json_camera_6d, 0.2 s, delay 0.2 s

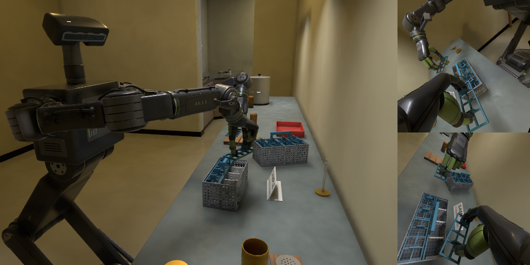R 142 55 899, 3 95 30, 71 -23 67, 53, tips 15 12 124, 23 80 125, 6 80 125, -10 43 56, -22 42 51. L 156 -16 1153, 2 96 29, 34 -28 90, 53, tips 15 -10 124, 24 -78 126, 6 -78 125, -10 -43 56, -22 -42 51. Base. Camera 530, -3 -96 -29
{"right": {"position": [0.142, 0.055, 0.899], "rotation": [-0.705, -0.189, 0.683, 0.708, -0.230, 0.668], "gripper": 0.053, "thumb": [0.015, 0.012, 0.124], "index": [0.023, 0.080, 0.125], "middle": [0.006, 0.080, 0.125], "ring": [-0.010, 0.043, 0.056], "little": [-0.022, 0.042, 0.051]}, "left": {"position": [0.156, -0.016, 1.153], "rotation": [-0.942, -0.082, 0.326, 0.335, -0.279, 0.900], "gripper": 0.053, "thumb": [0.015, -0.010, 0.124], "index": [0.024, -0.078, 0.126], "middle": [0.006, -0.078, 0.125], "ring": [-0.010, -0.043, 0.056], "little": [-0.022, -0.042, 0.051]}, "base": [0.000, 0.000, 0.000]}

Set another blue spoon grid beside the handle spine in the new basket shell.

{"right": {"position": [0.138, 0.078, 0.910], "rotation": [-0.813, -0.202, 0.545, 0.582, -0.266, 0.769], "gripper": 0.039, "thumb": [0.017, 0.035, 0.120], "index": [0.022, 0.069, 0.124], "middle": [0.006, 0.069, 0.123], "ring": [-0.010, 0.044, 0.055], "little": [-0.022, 0.042, 0.050]}, "left": {"position": [0.156, -0.016, 1.153], "rotation": [-0.942, -0.082, 0.325, 0.335, -0.279, 0.900], "gripper": 0.039, "thumb": [0.016, -0.034, 0.121], "index": [0.024, -0.067, 0.124], "middle": [0.005, -0.067, 0.123], "ring": [-0.010, -0.043, 0.055], "little": [-0.021, -0.041, 0.051]}, "base": [0.000, 0.000, 0.000]}
